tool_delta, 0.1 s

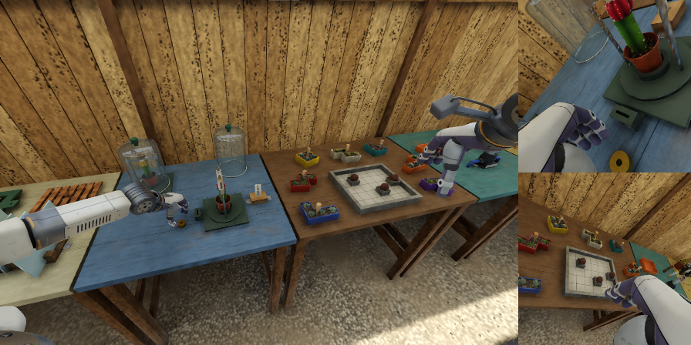R 375 280 355, 0 100 0, 29 0 96, 96, tips 15 -12 123, 21 106 124, 4 106 125, -13 107 122, -28 104 102. L -299 616 518, 0 100 0, -27 0 -96, 52, tips 15 -13 124, 21 -80 125, 4 -80 126, -13 -81 122, -28 -83 109. Base. Camera 664, 0 61 79, 100 0 0

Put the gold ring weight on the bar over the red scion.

R500500500 L500499515500500500501t500500500i500500500m500500500r500501500l500500500 B500500500
